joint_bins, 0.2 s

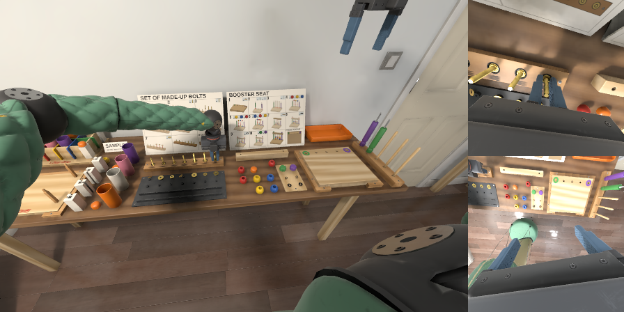R joints 20 119 1 116 124 -97 23, 491 -556 524, 0 0 -100, 0 -100 0, 110. L joints 95 2 -114 80 -81 67 -122, 772 -217 30, 0 1 -100, -30 -95 -1, 14. Torso joints 677. Base. Camera 139 -41 618, 69 -30 -66, -40 -92 0

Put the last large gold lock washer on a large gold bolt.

128 128 128 128 128 128 128 255 128 129 128 129 127 126 129 56 128 128 128 128
